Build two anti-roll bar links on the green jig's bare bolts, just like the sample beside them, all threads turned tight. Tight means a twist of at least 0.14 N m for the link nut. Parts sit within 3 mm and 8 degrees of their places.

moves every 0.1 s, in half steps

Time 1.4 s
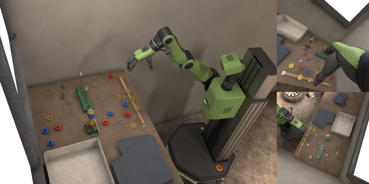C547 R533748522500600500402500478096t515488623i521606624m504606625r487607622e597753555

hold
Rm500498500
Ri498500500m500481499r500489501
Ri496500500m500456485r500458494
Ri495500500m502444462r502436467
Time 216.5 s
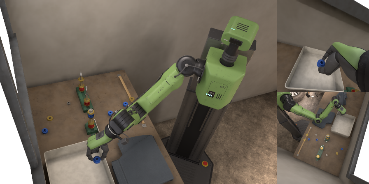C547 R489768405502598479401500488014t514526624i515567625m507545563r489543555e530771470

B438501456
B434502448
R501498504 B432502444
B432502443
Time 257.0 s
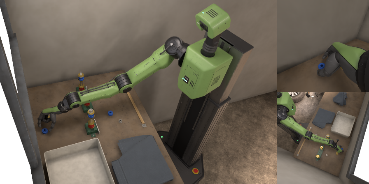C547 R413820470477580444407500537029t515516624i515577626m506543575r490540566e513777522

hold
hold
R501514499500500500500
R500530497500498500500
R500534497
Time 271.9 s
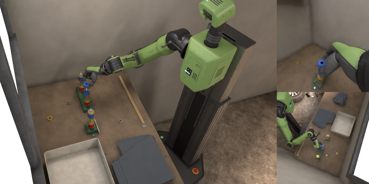C547 R463781518465588468431499573015t516526624i515566625m507545563r490543555e530774571

R500526500500494500500
R500536500500492500500
R500542500500492500500
R500540500500492500500
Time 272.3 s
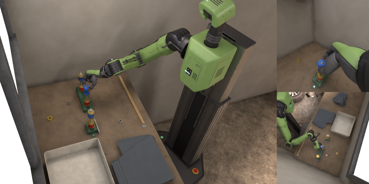C547 R463787518467588467428499569015t516526624i515566625m507545563r490543555e533775574

R500526500500494500500
hold
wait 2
Rt500509498i501492498
Rt500499501i500504501m500499502r500499501
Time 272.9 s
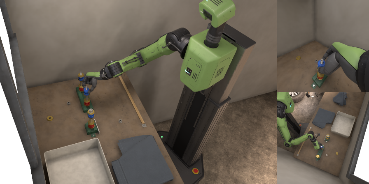C547 R463791518467588466426499567015t516526624i515566625m507545563r490543555e535775576

Rt499483503i499522502m500499505r500498503
Rt499470501i499530501m500499506r500499505
Rt499466498i500533497m500500506r500499505
Rt500476496i501521496m499500506r500499506
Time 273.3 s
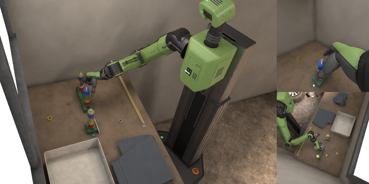C547 R463791518467588466426499567061t515495625i514598626m507544569r490542561e535775576

Rm499500506r500499505
Rr500499505
Rm500500502
hold
hold
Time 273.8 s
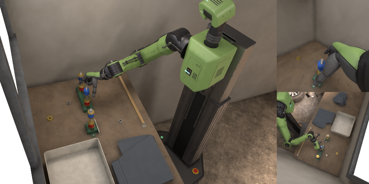C547 R463791518467588466426499567072t515488623i515606624m506544574r490540566e535775576

R494486506500506500500t500506502i500495502
R487474510500514500500
R477472506496518499500t500506501
R469484497496516496500t500504501i500497501
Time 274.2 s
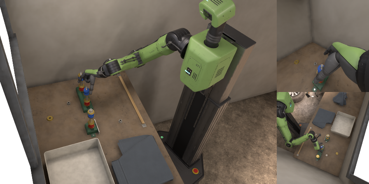C547 R459786519465588468433500574063t515494625i515601625m506544574r490540566e532775573

R458500491496512493500t500511502i500489502m500500498r500500498
R448516493500508489500t500503501i500496501m500500499r500500499
R436536498506502486500t500511502i500489502m500500498r500500498
R426550505513494484500t500494498i500506498m500500501r500500501
